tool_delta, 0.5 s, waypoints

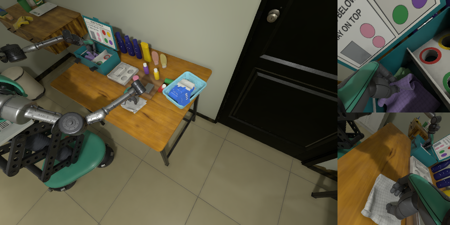R -281 784 563, 0 100 1, -77 0 63, 28, tips 15 26 124, 21 68 125, 4 68 126, -12 69 122, -28 70 109. L -648 772 1036, -3 100 -2, -54 -3 -84, 0, tips 15 -39 126, 21 -53 126, 2 -50 125, -13 -47 122, -28 -49 110. Base. Camera 1528, -6 86 51, 100 7 0

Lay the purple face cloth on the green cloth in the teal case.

R500500500t500500500i500500500m500500500r500500500l500499500 L501497503514501500524t500513498i500484500m502484500r500484499l500480500 B500500500
